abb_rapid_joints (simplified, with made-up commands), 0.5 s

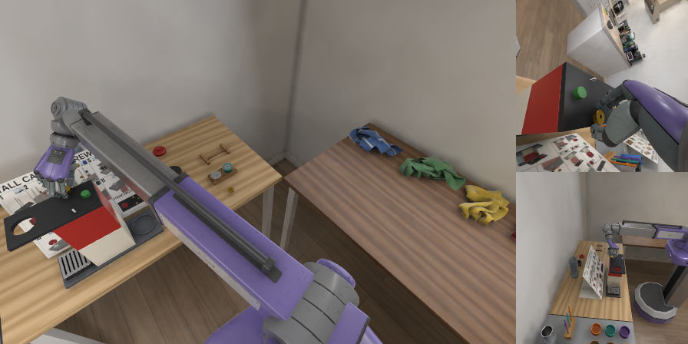R joints -18 96 296 46 -105 -127, 709 362 307, 13 34 -93, -84 53 8, 29, tips 15 26 122, 24 69 123, 6 70 123, -9 31 78, -18 32 70. Torso joints 717. Base. Camera 22 130 894, 55 -36 -75, -55 -84 0
MoveAbsJ [-18.4,95.6,296.4,45.6,-105.1,-126.8], v10, fine, tool0;
g_MoveTo 28.7;
Set_thumb [14.6,25.8,121.9];
Set_index [23.8,69.4,122.7];
Set_middle [6.4,69.6,123.0];
Set_ring [-8.7,31.4,78.4];
Set_little [-18.3,31.8,70.3];
Set_torso [716.9];
Set_base [0.0,0.0,0.0];

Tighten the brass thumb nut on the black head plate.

MoveAbsJ [-18.2,95.6,286.3,45.9,-102.2,-123.4], v100, fine, tool0;
g_MoveTo 19.3;
Set_thumb [14.6,29.7,121.9];
Set_index [23.8,65.0,122.7];
Set_middle [6.4,65.7,122.7];
Set_ring [-8.8,31.5,77.6];
Set_little [-18.1,32.0,70.2];
Set_base [0.0,-0.1,0.0];
